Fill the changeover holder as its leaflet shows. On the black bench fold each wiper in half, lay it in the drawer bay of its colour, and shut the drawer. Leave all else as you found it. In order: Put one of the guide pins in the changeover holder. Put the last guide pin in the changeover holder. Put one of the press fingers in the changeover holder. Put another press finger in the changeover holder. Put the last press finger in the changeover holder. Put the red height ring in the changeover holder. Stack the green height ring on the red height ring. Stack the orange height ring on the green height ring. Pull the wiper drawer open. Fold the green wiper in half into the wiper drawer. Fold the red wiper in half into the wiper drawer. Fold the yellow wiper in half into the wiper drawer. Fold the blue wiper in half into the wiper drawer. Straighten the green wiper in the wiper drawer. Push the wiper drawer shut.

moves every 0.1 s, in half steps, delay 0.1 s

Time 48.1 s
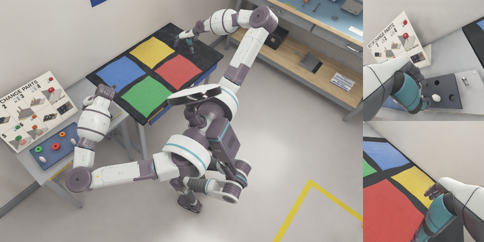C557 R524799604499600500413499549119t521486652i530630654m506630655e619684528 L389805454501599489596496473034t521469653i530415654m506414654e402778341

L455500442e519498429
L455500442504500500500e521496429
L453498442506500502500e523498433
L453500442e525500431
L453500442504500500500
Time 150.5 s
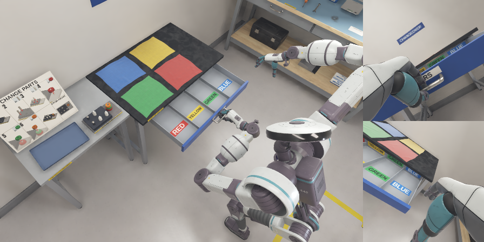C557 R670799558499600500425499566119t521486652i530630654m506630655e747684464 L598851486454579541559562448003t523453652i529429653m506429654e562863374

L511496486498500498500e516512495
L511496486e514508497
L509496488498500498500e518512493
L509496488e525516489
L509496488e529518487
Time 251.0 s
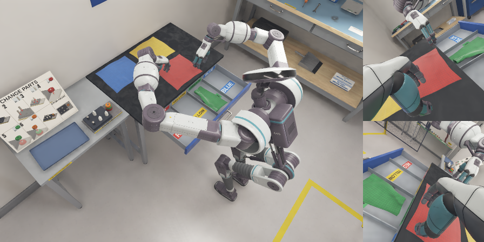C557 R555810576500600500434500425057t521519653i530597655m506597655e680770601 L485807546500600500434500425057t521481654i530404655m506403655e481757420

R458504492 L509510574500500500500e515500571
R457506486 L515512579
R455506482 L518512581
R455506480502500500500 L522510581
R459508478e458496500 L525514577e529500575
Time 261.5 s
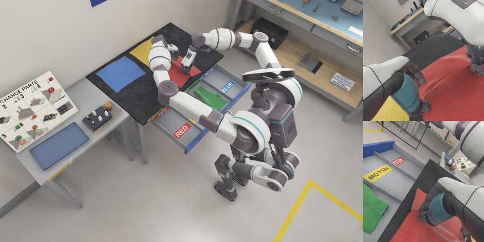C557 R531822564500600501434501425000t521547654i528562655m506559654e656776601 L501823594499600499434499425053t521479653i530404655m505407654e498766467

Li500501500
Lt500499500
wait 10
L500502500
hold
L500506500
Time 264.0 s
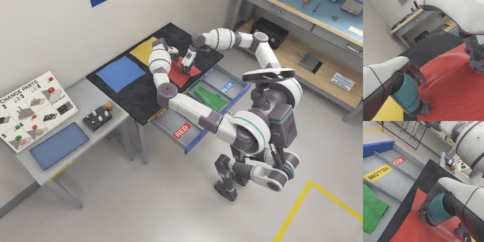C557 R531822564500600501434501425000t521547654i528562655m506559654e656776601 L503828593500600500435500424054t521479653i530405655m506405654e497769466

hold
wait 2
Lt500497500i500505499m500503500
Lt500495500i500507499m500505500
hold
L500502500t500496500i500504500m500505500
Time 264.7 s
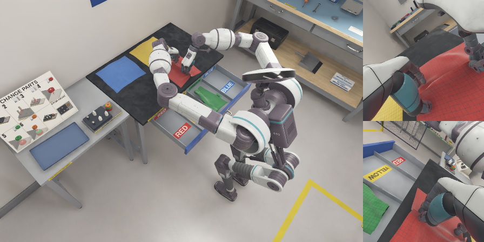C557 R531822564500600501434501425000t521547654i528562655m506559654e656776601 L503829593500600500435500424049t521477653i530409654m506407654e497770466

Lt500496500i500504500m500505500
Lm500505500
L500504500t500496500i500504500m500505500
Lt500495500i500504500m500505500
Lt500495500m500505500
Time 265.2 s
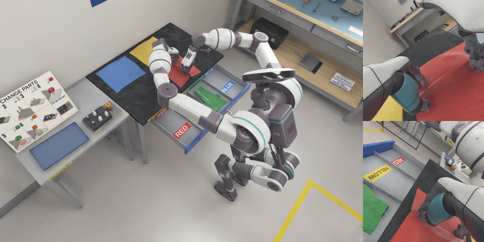C557 R531822564500600501434501425000t521547654i528562655m506559654e656776601 L503829593499600500435499424039t521474653i530415654m506415654e497770466

L500502502t500494500i500504500m500505500
Lt500493499i500504500m500505500
L502504502t500493499m500505500
Lt500498499i500504500m500505500
Lt500499500i500504500m500505500
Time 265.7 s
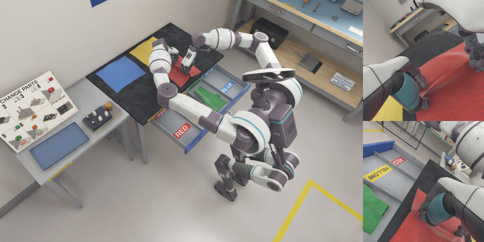C557 R531822564500600501434501425000t521547654i528562655m506559654e656776601 L503829593499600499435499424027t521469653i530421654m506422654e497769466

L500502502i500504500m500505500
Li500504500m500505500
L500502500i500504500m500505500
Li500504500m500505500
Li500505500m500505500
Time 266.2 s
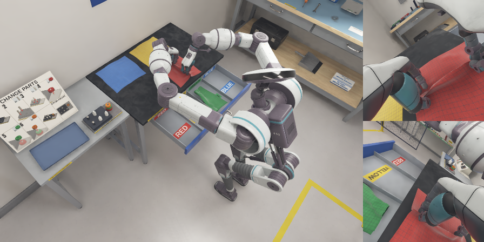C557 R531822564500600501434501425000t521547654i528562655m506559654e656776601 L503829594499600500435499424021t521469653i530426655m506430654e497770466

Li500505500m500505500
Li500505500m500505500
Li500505500m500505500
Li500505500m500504500
Li500506500
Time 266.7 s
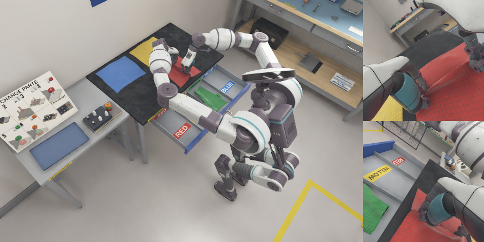C557 R531822564500600501434501425000t521547654i528562655m506559654e656776601 L503829593499600500435499424014t521469653i530433655m506437655e497770466

Lt500495499i500503499
Lt501484497i499507497m501505498
Lt503473493i499513494m501508496
Lt503470490i499516492m501510494
Lt503474491i499516493
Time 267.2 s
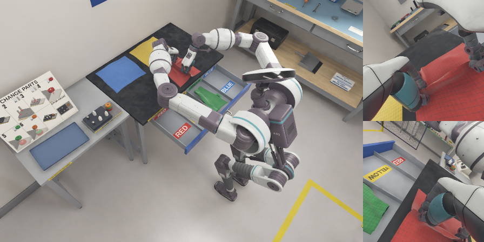C557 R531822564500600501434501425000t521547654i528562655m506559654e656776601 L503829594500600500435500424000t521460652i530440653m506441654e497770466

L500502500t503474491m501507496
hold
Lt503473490i499518492
hold
hold
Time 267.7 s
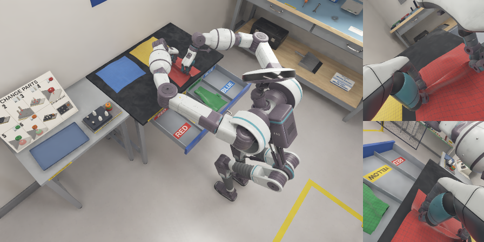C557 R531822564500600501434501425000t521547654i528562655m506559654e656776601 L503829593500600500435500424000t521459652i529440654m507442654e497770466

Li499518492
hold
Lt504472490
Lt504471490
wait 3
Lt504471489
hold
L498502500
hold
hold
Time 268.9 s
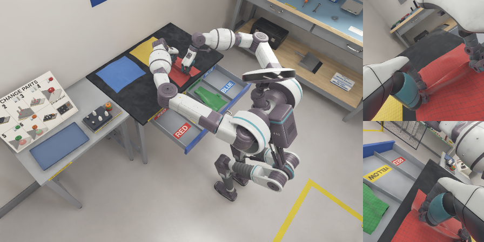C557 R531822564500600501434501425000t521547654i528562655m506559654e656776601 L503829593500600500435500424000t521459653i529441654m507442654e497770466

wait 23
R500498500 L500498500
R500492502 L500494500
R500486502 L500486500
R500482500 L500478500
R500478500 L500472500
R500474500498500500500 L498470500
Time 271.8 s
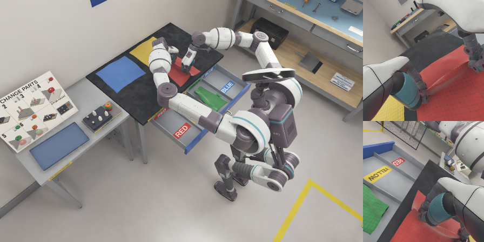C557 R531820565500600501434501425000t521547654i528562655m506559654e656775601 L503826593500600500435500424000t521459653i529441654m507442654e497768466

R500472502 L498470500
R500472502 L498468500
R500472502 L498468500e500480496
R502472500e500482500 L498468498e500480498
R502474500 L498470498500502498500e502482500
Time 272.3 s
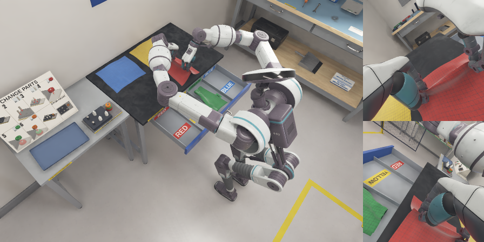C557 R531813565500600500434500425000t521547654i528562655m506559654e655773601 L502818593500600500435500424000t521459653i529441654m507442654e497765466

R502472502 L498468498
R502474502 L498470498500500500500
R500472502 L498468498
R500472500 L498468498
R500474500 L498470498
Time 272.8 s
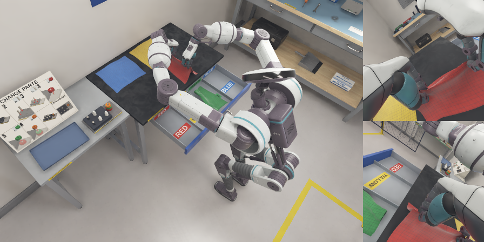C557 R531805565500600500434500425000t521547654i528562655m506559654e655769601 L502810593500600500434500425000t521459653i529441654m507442654e497760466

R500476500 L498472500
R502480502 L498476500
R500484502 L500482500
R500490500e502488500 L500488498
hold
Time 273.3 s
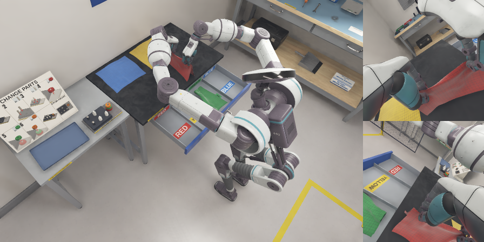C557 R531800565500600500434500425000t521547654i528562655m506559654e655767601 L501803593500600500434500425000t521459653i529441654m507442654e497758466

R500498500
hold
hold
hold
hold
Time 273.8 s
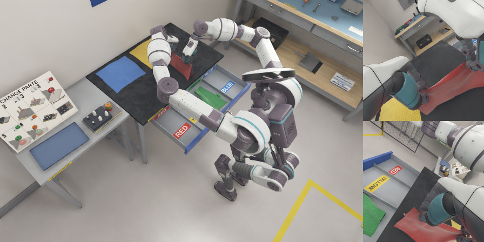C557 R531799565500600500434500425000t521547654i528562655m506559654e655766601 L501803592500600500434500425000t521459653i529441654m507442654e497757466

hold
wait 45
R498498496 L496498498
R494496492 L492496494
R491494486 L489494487
R485496481 L487496483e493490488
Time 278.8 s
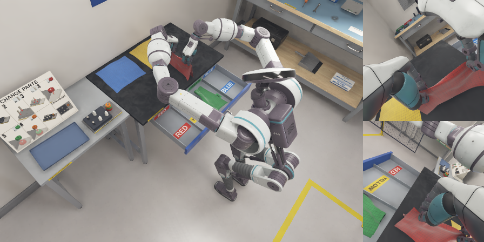C557 R531799565500600500434500425000t521547654i528562655m506559654e654766601 L501802592500600500434500425000t521459653i529441654m507442654e497757465

R481502477 L483500481
R479510475 L481506479
R479518475 L479516477
R479518477 L479516479
R479518475500500502500 L481516479
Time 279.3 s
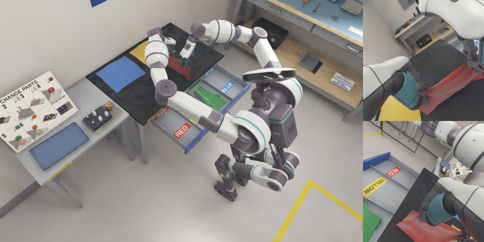C557 R526800559500600500434500425000t521547654i528562655m506559654e649766600 L496803587500600500434500425000t521459653i529441654m507442654e494757460

R479520477 L481516479
R481522477 L483520479
R481522477 L483522479
R481524477e482502497 L483524481e491506482
R481526479 L483522481
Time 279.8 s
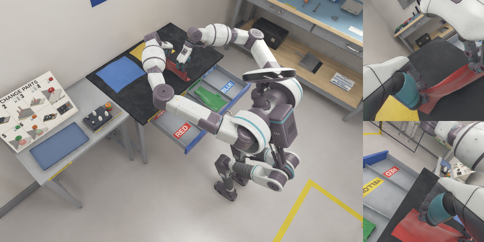C557 R521805553500600500434500425000t521547654i528562655m506559654e644769599 L492808581500600500434500425000t521459653i529441654m507442654e491761455

R485526481 L485522481
R485526481 L485522483
R485528481 L485526485
R485530483 L487526485
R485530485 L487528485
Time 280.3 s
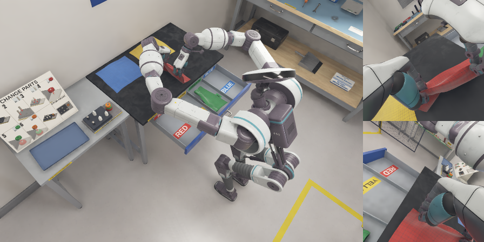C557 R516812548500600500434500425000t521547654i528562655m506559654e639771598 L487814577500600500434500425000t521459653i529441654m507442654e489763451

R487532483 L487526485
R489532483 L489528487
R489532487e488508495 L490528490e494508490
R490530490 L492528490
R492524490 L492522492
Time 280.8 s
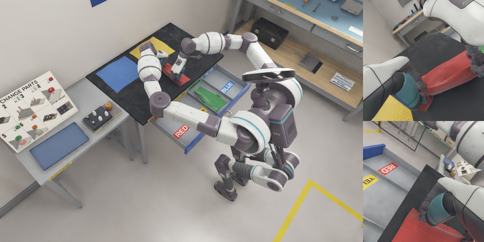C557 R513821544500600500434500425000t521547654i528562655m506559654e635775597 L484822573500600500434500425000t521459653i529441654m507442654e487767448

R494520492 L494516494
R496512496 L496512496
R498508498
hold
hold
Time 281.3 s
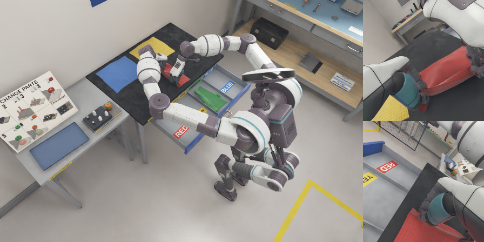C557 R511825542500600500434500425000t521547654i528562655m506559654e634777596 L483826572500600500434500425000t521459653i529441654m507442654e487769446

hold
R500492500 L498494500
R500486500 L498488500
R500482500 L500484500
R500482500 L500484500
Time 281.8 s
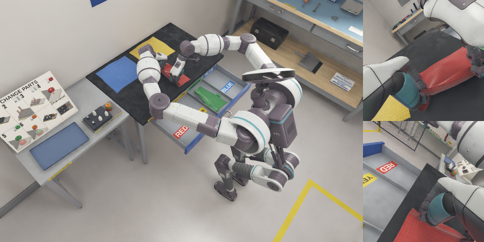C557 R511823542499600500434500425000t521547654i528562655m506559654e634776596 L483824572500600500434500425000t521459653i529441654m507442654e487769446

R500480500 L500484500
R500480500 L500484500
R500480500 L500484498
R500480500e498482500 L500484498
R500480498500500498500 L500482498
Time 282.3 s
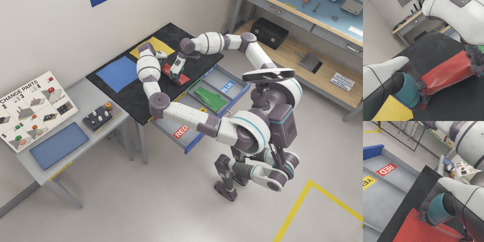C557 R511818542499600500434500425000t521547654i528562655m506559654e633774596 L483820571500600500434500425000t521459653i529441654m507442654e487767446

R500480498 L500482500
R500480500 L498482500
R500478502 L498482500e500482500
R500478500 L500480498
R500478498 L500480498
